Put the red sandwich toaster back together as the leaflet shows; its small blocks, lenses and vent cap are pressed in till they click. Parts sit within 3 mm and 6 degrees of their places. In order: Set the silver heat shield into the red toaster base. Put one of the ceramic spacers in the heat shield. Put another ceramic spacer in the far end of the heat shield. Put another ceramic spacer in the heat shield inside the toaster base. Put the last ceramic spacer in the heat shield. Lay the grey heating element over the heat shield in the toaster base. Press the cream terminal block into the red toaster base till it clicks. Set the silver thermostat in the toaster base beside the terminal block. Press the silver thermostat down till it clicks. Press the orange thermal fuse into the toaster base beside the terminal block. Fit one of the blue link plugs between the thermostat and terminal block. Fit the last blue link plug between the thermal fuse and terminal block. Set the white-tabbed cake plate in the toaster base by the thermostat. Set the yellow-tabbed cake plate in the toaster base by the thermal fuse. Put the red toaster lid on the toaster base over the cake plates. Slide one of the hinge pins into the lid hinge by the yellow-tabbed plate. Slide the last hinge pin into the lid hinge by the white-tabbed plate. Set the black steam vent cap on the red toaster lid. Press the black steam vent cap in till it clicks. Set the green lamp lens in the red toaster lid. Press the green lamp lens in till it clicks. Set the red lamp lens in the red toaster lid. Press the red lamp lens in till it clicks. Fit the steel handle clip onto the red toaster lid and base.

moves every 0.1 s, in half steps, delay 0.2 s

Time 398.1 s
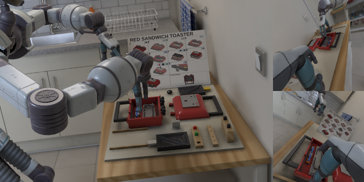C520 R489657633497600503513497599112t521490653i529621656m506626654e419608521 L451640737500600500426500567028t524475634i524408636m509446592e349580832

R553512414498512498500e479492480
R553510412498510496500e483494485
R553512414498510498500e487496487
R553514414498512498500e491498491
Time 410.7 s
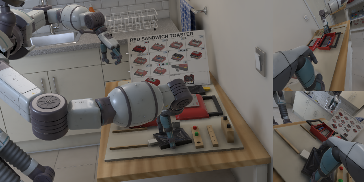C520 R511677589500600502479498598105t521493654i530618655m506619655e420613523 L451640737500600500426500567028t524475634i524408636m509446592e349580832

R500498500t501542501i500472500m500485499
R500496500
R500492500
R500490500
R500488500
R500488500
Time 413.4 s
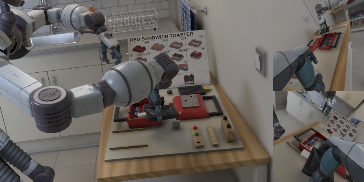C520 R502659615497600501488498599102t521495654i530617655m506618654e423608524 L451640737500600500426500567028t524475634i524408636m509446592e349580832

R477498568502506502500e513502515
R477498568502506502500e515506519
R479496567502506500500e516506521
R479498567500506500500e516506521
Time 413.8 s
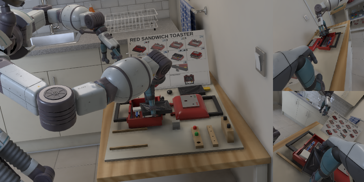C520 R497659630495600502492498600102t521495654i530617655m506618654e426608528 L451640737500600500426500567028t524475634i524408636m509446592e349580832

R477500568500506502500e518506523
R477498568502506502500e518504523
R477498568502506502500
R477496566500506500500
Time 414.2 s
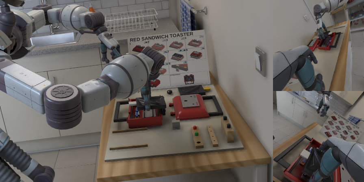C520 R493659644494600502497498600102t521495654i530617655m506618654e430610533 L451640737500600500426500567028t524475634i524408636m509446592e349580832

R479498565500506500500
R482500557502506502500
R482502547502504502500e514500521
R490508529500504500500
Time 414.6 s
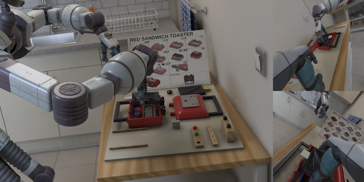C520 R488658659493600502502498600102t521495654i530617655m506618654e434611539 L451640737500600500426500567028t524475634i524408636m509446592e349580832

R495512514
R498512504
hold
L500500500
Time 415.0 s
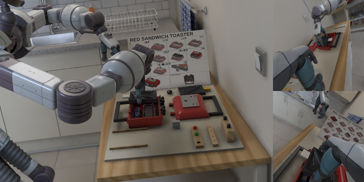C520 R486660666492600502504498600102t521495654i530617655m506618654e436611543 L451640737500600500426500567028t524475634i524408636m509446592e349580832

Rt501540502m501484500
hold
hold
R500510500
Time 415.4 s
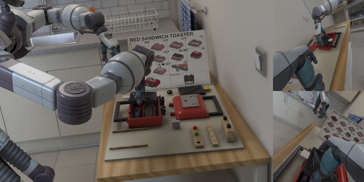C520 R486661666492600502504498600102t521495654i530617655m506618655e436612543 L451640737500600500426500567028t524475634i524408636m509446592e349580832

R502520500
R502516500
hold
hold
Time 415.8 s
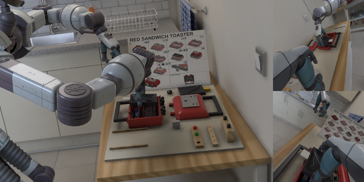C520 R486664666492600502504498600102t521494654i531617655m506618655e436613543 L451640737500600500426500567028t524475634i524408636m509446592e349580832

hold
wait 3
R498500500502500498500t502541502i498473501m500485500
hold
R498504500
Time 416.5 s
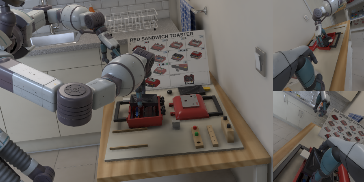C520 R486664666492600503504498600102t521494654i530617655m506618655e436613543 L451640737500600500426500567028t524475634i524408636m509446592e349580832

R500506502
R502508502
R504506500
R502506500
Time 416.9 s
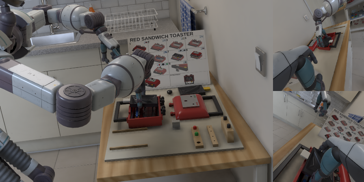C520 R486665666493600503504497600102t521494654i530617655m506617655e435614543 L451640737500600500426500567028t524475634i524408636m509446592e349580832

R502506500
R500508500
R500500500
hold
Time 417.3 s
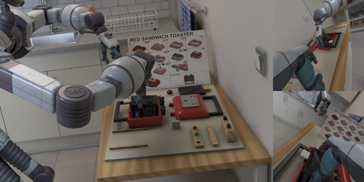C520 R486666667493600504504496600102t521494654i530616655m506617655e435615543 L451640737500600500426500567028t524475634i524408636m509446592e349580832

hold
hold
hold
hold
hold
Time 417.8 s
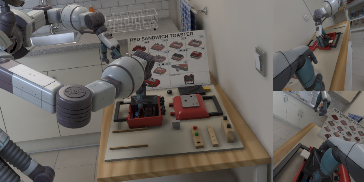C520 R486665667493600504504496600102t521494654i529617655m506617655e435615543 L451640737500600500426500567028t524475634i524408636m509446592e349580832

R500502498502502498500
R500502498504502496500
R498504498504500496500
R498504498504500496500
hold
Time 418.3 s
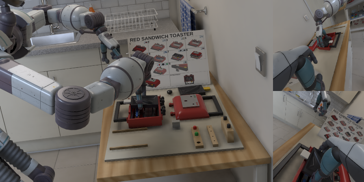C520 R486666666495600506505494600102t521494654i529617655m506617655e434615542 L451640737500600500426500567028t524475634i524408636m509446592e349580832

hold
Rt502539502i500474500m500486499
Rt501518503i500488501m500493500
R500500500500500500500t500499500i499500500m500500501
Ri500501500m500501500
Ri500501500
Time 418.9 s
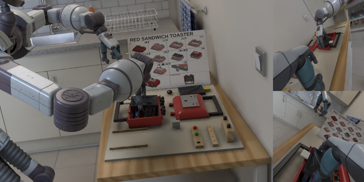C520 R486666666496600508505492600102t521494654i530617655m506617655e433616541 L451640737500600500426500567028t524475634i524408636m509446592e349580832

Rt500501500i500501500m500501499
Ri500502500m500502500
hold
Rt500499500i500503500m500503500
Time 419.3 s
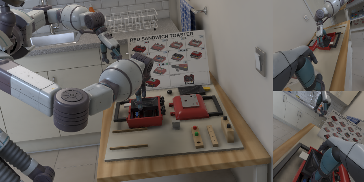C520 R486666666496600508505492600104t521493654i530618655m506618655e433616541 L451640737500600500426500567028t524475634i524408636m509446592e349580832

Rt500499500i500504500m500504500
hold
Ri500502500m500503500
hold
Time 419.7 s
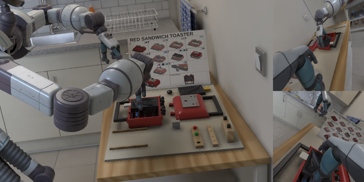C520 R486666666496600508505492600111t521491653i530623655m506623655e433616541 L451640737500600500426500567028t524475634i524408636m509446592e349580832

hold
Lt500500502i500499503m500500502
Lt500507510i500490512m499498516
Lt501521518i502475518m498484541
Lt499532516i503468513m497447556
Lt498530508i506474505m498436543
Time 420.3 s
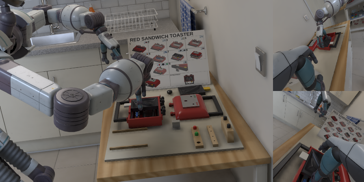C520 R486666666496600508505492600112t521492653i530624655m506625655e433616541 L451640737500600500426500567035t524479640i524401645m508446603e349580832

Lt497518501m499443519
Lt498508499m500470503
Lm500486499
Lt500498501i500503501m500499500
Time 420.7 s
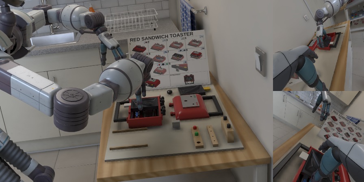C520 R486666666496600508505492600112t521492653i530624655m506625655e433616541 L451640737500600500426500567118t522513652i530370653m506378655e349580832

R500488496 L502490498500498500500t500497501i500504501m500501500
R499466492 L506476496500496500500t500494502i500506502m500503501
R490458471500506500500 L519478489500488500500t500498501i500502501m500501500
R478466442498514500500 L533494482500478500500t500496501i500503501m500501500
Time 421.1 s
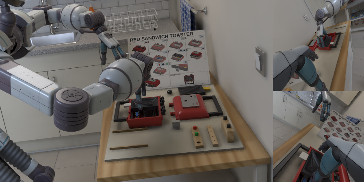C520 R486664666496600508505492600112t521492653i530624655m506625655e433616540 L451639737500600500425500566118t522512653i530373654m506373655e349580832

R470476418498520500500e446470422 L546508475500470500500t499501500i500499500
R469478407498522500500 L554512470500464500500
R467480405498524502500 L556514470502462498500
R465482405498524502500 L556516472502462498500t500501500
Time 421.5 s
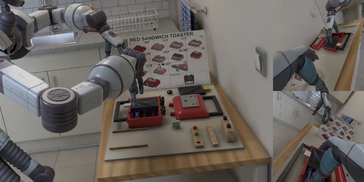C520 R481657653498600507516493598112t521492653i530624655m506625655e426611529 L459638733499600499415500552113t522508653i530376655m506374655e357581831

R465478405498522500500e417466424 L556516472500462498500
R465480405498522500500 L556516470500462498500
R465480405496524502500 L557516468502462498500
R467482403496524502500 L558516470502462500500e591514463
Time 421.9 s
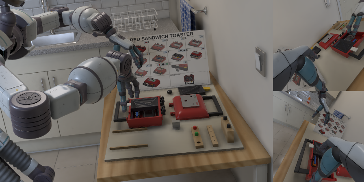C520 R474652632499600506533495594112t521492653i530624655m506625655e409605512 L471641727500600499403500526116t521510653i530374655m506374655e374585827

R467480403498522502500 L558514470502462500500e589512461
R465480405498522502500 L558514472502462498500e588516454
R465480405498524502500 L556518472502462498500e584520452
R465480405496524500500 L556518472502462498500e582518448
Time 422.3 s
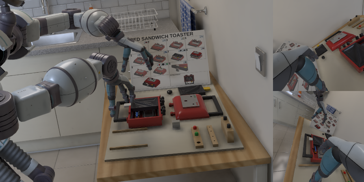C520 R466648611500600504549496587112t521492653i530624655m506625655e389597498 L484644720499600500400499498116t521510653i530374655m506374655e393589820

R465482405496522500500 L556518474502460500500
R467480405498522502500 L556518476502460500500
R469480409498522502500 L558520480502462498500
R469482411498522500500 L557522484502462498500
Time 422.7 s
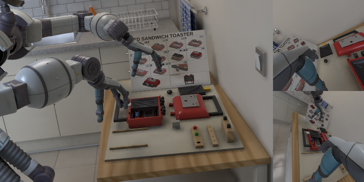C520 R458644590500600502563498577112t521492653i530624655m506625655e366589490 L496648715499600500405499469116t521510653i530374655m506374655e410593809

R473484428498518500500 L557520486502462500500e560510442
R480488446498514502500 L557520486502462500500
R490494467498508502500 L559522488502462500500
R497500486 L561526491502462500500
